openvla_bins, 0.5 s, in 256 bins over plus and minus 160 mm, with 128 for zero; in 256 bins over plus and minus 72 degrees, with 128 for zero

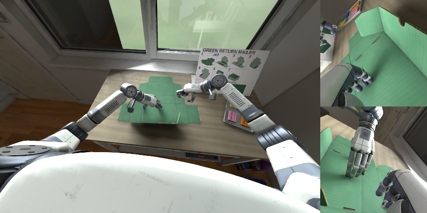R 146 -43 683, -27 56 78, -91 -41 -2, 27, tips 16 18 106, 16 76 108, 6 44 74, -10 40 66, -21 39 60. L -55 17 732, 4 44 90, -100 -2 5, 89, tips 11 6 124, 18 -98 125, 4 -99 125, -12 -93 122, -28 -94 107. Base. Head 10 57. Camera 1376, 0 -55 -84

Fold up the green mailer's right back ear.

140 123 176 139 109 92 72 128 128 128 128 128 128 128 128 128 128 128 128 128 128 128 128 128 128 128 128 128 229 128 128 128 128 128 128 128 128 128 128 128 128 128 128 128 128 128 128 128 128
